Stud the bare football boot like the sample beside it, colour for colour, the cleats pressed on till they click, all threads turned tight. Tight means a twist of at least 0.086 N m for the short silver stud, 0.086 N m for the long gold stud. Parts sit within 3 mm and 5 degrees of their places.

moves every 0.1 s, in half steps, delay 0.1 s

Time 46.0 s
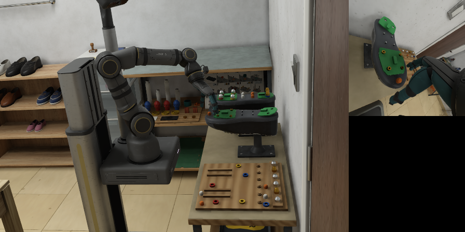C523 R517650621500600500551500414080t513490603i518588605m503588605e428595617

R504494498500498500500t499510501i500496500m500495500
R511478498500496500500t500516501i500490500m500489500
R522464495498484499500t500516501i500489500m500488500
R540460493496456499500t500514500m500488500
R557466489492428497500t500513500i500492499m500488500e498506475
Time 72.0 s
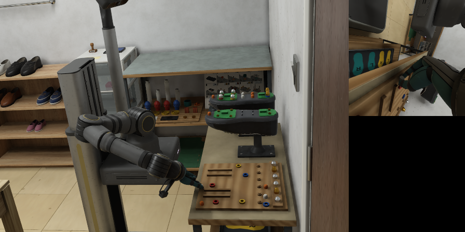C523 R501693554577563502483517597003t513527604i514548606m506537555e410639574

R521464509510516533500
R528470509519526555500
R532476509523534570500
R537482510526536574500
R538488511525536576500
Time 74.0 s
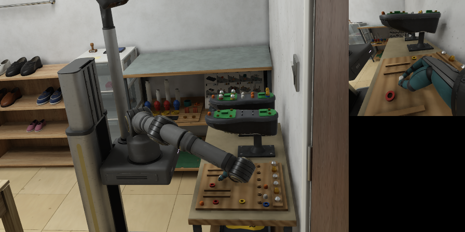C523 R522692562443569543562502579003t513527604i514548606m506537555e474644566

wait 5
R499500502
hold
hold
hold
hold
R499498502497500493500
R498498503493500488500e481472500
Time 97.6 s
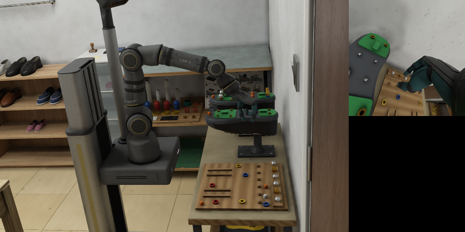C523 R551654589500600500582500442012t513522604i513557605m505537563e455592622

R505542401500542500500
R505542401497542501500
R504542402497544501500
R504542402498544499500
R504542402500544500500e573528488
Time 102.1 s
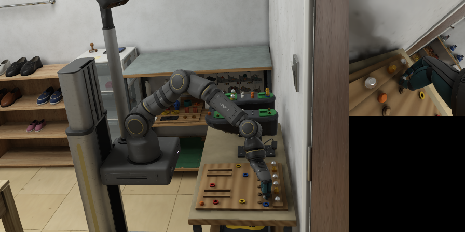C523 R553694531500600500510500401001t513529604i513550606m505537559e496616608

Rm500500497
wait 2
R500498500m500500498
R499490502
R498474506
R499454516500496500500t502513496m500500498
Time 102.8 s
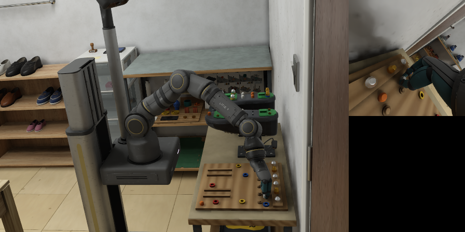C523 R553692532500600500510500401001t513529604i513549606m505537555e496615608

R499440535500484500500
R497432556500470500500
R495432573500460500500
R494436582500458500500
R495440585500456500500
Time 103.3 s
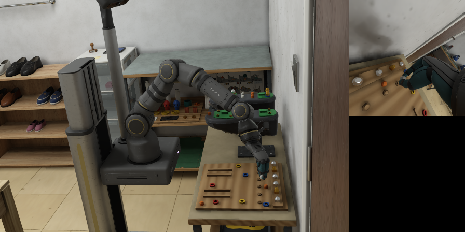C523 R552679542500600500529500404001t513529605i513549606m505537553e487606613

R496440586500456500500
R495440585502456501500
R495440585502458501500
R495440585502458501500
R495440585502458501500
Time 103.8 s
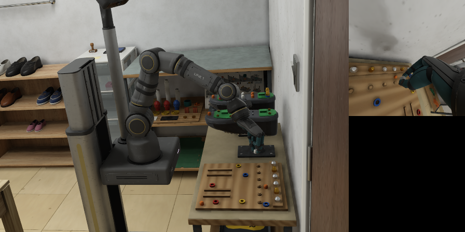C523 R551664564500600500561500421001t513529605i513549606m505537553e467595619

R494440587502458501500
R495440585500456500500
R495440585500456500500
R496442586502456501500
R495446588502458501500
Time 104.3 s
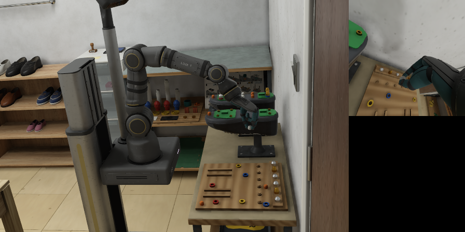C523 R550652581500600499582499443001t513529605i513549606m505537553e455592621

R496450590502458501500
R494458594500458500500
R494468597500458500500
R495488592502462501500
R496510583502470501500
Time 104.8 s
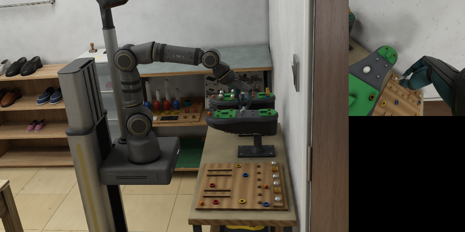C523 R548642605500600499597500476001t513529605i513549606m505537553e445592622

R496526557502482501500
R498532532
R500524512
hold
R501504498
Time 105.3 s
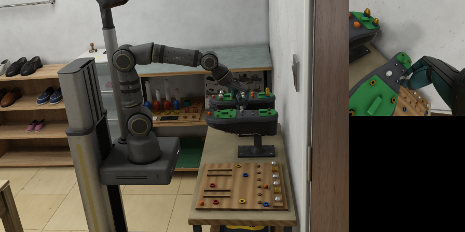C523 R548648613500600500599500484001t513529605i513549606m505537553e444592623

hold
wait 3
R502504497
R504510498
R504518498
R501520498
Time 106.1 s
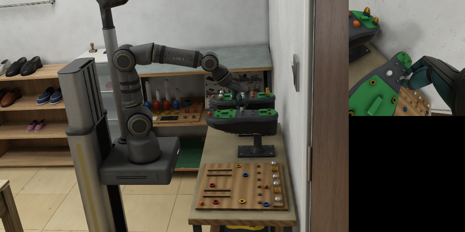C523 R548648612500600500599500484001t513529605i513549606m505537553e444592623

R501518498
R501514498
R501510498
R501508498
R501506498
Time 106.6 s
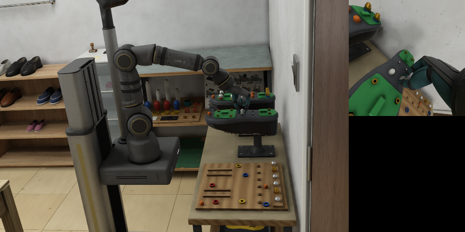C523 R548652612500600500599500484001t513529605i513549606m505537553e445592623

hold
R501504498
hold
Rt501513495i502488496m500501499
hold
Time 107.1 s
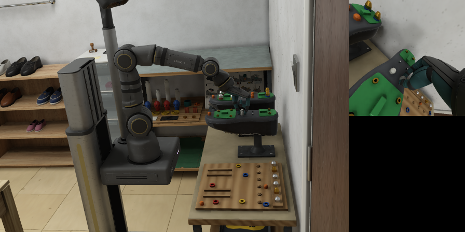C523 R548653612500600500599500484002t513529605i513549606m505537553e445592623

hold
R501502498t501517494i502485495
Rt501513496i502488496
R501502498t500504499i500496499
Rt500499500i500501500
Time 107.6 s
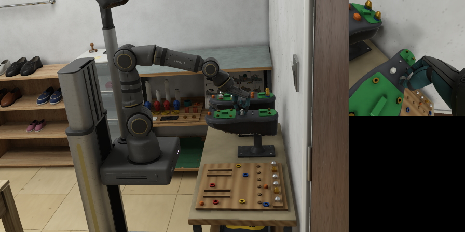C523 R548653612500600500599500484002t513529604i513549606m505538552e445592623

Rt500499500
Rt500498500i500502500
Rt500498500i500503500
Rt500497500i499504500
Ri499504499
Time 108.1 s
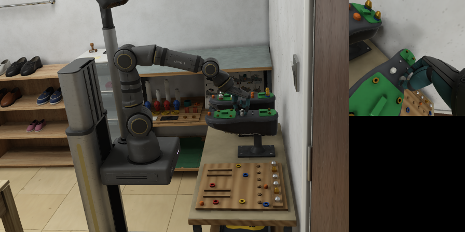C523 R548654612500600500599500484006t513526605i513552606m505538552e445592623

Rt500499499
Rm500500501
Rm500500503
R501498498t500500501i500499500m500499504
R501494498m500499507
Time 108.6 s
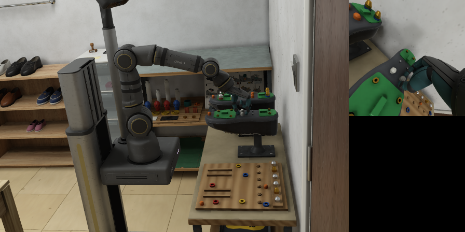C523 R548654612500600500599500484009t513525604i512556605m505538553e445592623

R503488499m500499503
R506482499t499502500i500498500m500500506
R506484499t500506499i501496500m500500504
R504488498i501496500
Rt500505500i500495500
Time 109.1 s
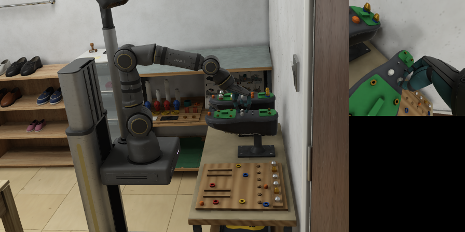C523 R549651612500600500599500484007t513526605i513554605m505537561e446592623

Rt500504500i500496500
Ri500496500
R500504500t500504500i501495500
R500510500t500504500i501495500
R500514500t500504500i501495500
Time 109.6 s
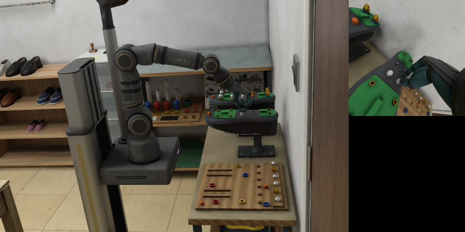C523 R549650612500600500599500484000t513532604i513548605m505537562e446592623

R498518499t500502499i500498499
R498524499t501507497i501492497m500500499
R498528499m500500498
R499530497m500500497
R499530497
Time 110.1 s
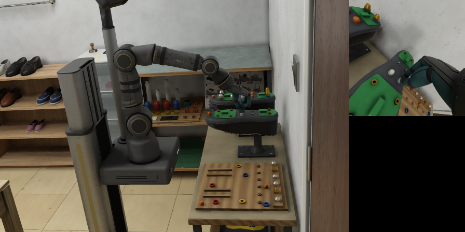C523 R548651612501600500599499484000t512534604i514542605m505537561e445592623

Rm500500498
hold
hold
R500512493t501505499i501497498
R501494484501502503500t501498500i500504500m500500501
R505484456499518502500t500491501i499512500m500500503
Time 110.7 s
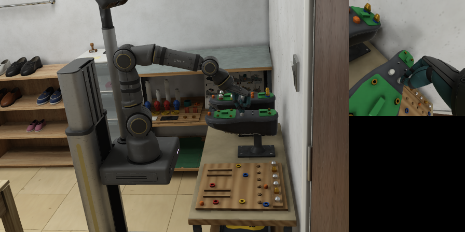C523 R548651612500600500599500484000t513534604i514542605m505537558e445592623

R509482424500536500500t499488500i498514500m500500504
R512500401500552500500
R514524387500558500500t500494500
R513544384500560500500
R515554386498560499500
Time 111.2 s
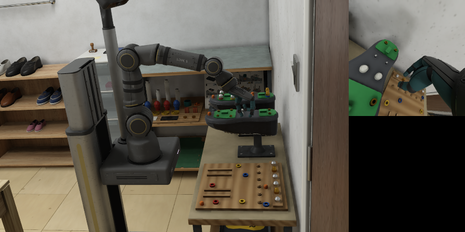C523 R550652593500600501588501453011t513522604i513555605m505537562e453592622

R514560387498562499500i500501500
R513562389497562501500
R514562390498562499500
R514564390498562499500
R514564390500562500500
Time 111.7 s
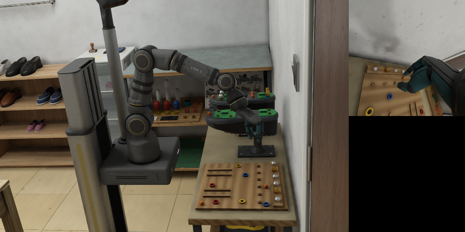C523 R553664571500600500561500421012t513522604i513556605m505537562e466594620

R512564393500558500500
R511566407498550499500
R509566424498538499500
R507556452497524501500
R503544473
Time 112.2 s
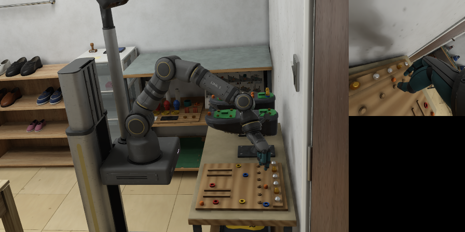C523 R556679549500600501523501403012t513522604i513557605m505537562e485605614

R501526491
hold
hold
hold
R500500500
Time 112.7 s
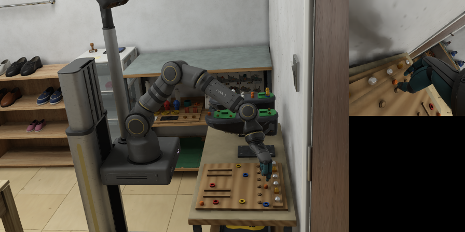C523 R556685546500600500519500402012t513522604i513557605m505537562e489608613

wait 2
R500510500
R502520501
R502530501
R500534500
R500534500
R500528500
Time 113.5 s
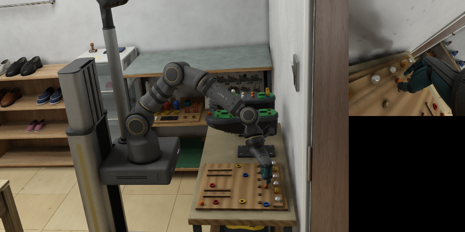C523 R556690546500600500519500402012t513522604i513557605m505537562e492610613

R501520498
R499514497
hold
hold
hold
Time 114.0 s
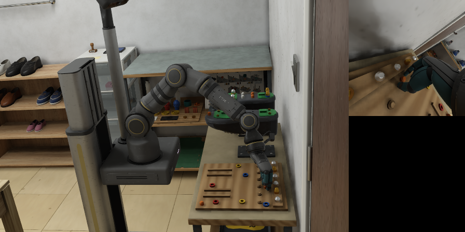C523 R556694546500600500519500402012t513522604i513556605m505537562e493611613

Rt500505500i500496500
hold
hold
Rt500504500i501495500
Rt500504500i501495500
Rt500504500i501494500
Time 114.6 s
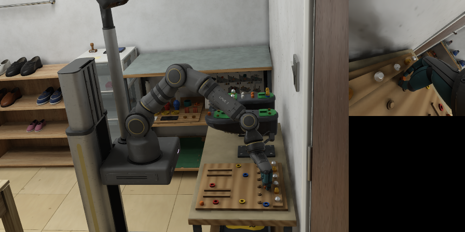C523 R556694545500600499519499402005t513528604i513554606m505537562e493611613

Rt500504500i501493499
R501502503t499500500i500494499
Rt500504499i501492498m500500499
Rt501509497i502488496m500500497
Rt501513495i502486495
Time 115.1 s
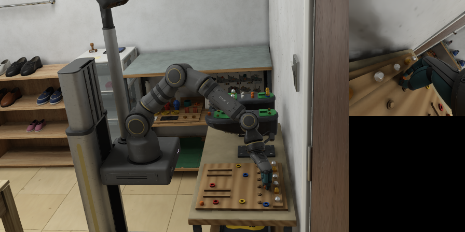C523 R556694546500600499519499402003t513529605i513552606m505537562e493611613

Rm500500497
Rt501513495i502486495m500500497
Rt501512496
Rm500500497
hold
hold
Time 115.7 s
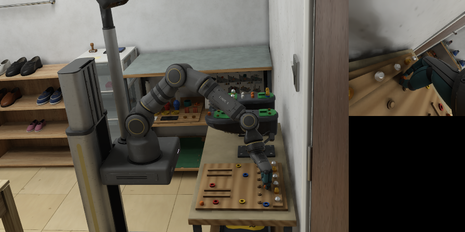C523 R556694546500600499519500402001t513530604i513550606m506537556e493611613

Rm500500498
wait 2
R500498500m500500498
R500492500
R501474506501498498500
R501454513501494498500
R501436534500476500500
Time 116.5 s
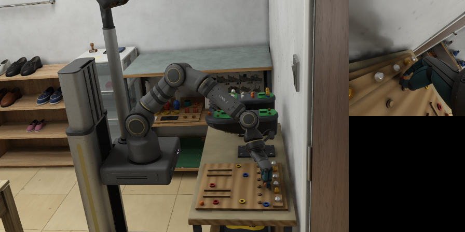C523 R556690547500600500520500402001t513530604i513550606m506537553e491609613

R502426559500456500500
R504422582500438500500
R504420593502432501500
R504422596502430501500
R503422598500430500500
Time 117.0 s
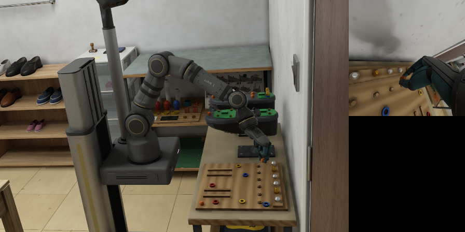C523 R557673564500600500559500420001t513530604i513550606m506537553e474598617

R505422599500428500500
R505422599500428500500
R505422599502428501500
R507424600502428501500
R507424603502428501500
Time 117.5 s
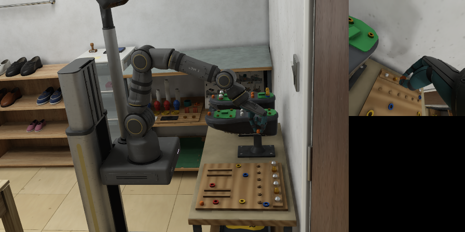C523 R558656586500600499593500463001t513530604i513550606m506537553e460593620

R506428604502428501500
R506436609502428501500
R506450611503430499500
R506476604503440499500
R506504590503454499500
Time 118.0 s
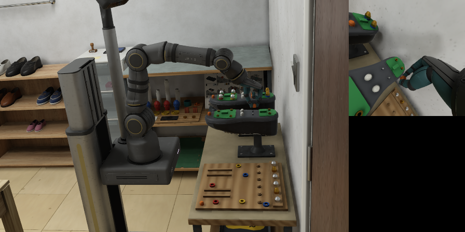C523 R559643611500600499599500516001t513530604i513550606m506537553e457592622

R505524558502474501500
R504532531
R501524510
hold
hold
